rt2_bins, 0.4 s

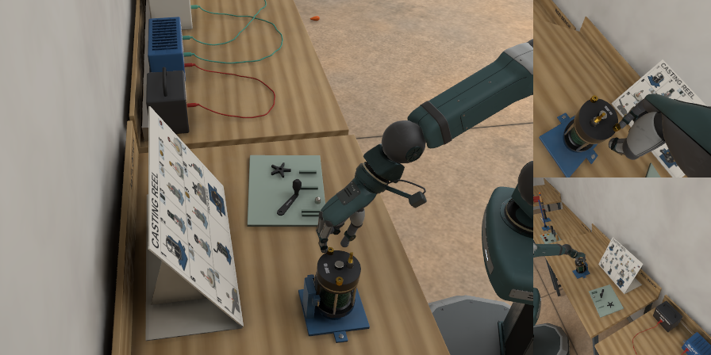R 485 293 153, 0 1 -100, 84 54 1, 11, tips 16 33 124, 15 74 127, 7 44 74. Base. Camera 459 1037 969, 16 -73 -66, -98 -22 0

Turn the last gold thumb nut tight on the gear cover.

0 146 149 128 128 128 132 243 128 128 128 128 128 128 128 128 128 128 128 128
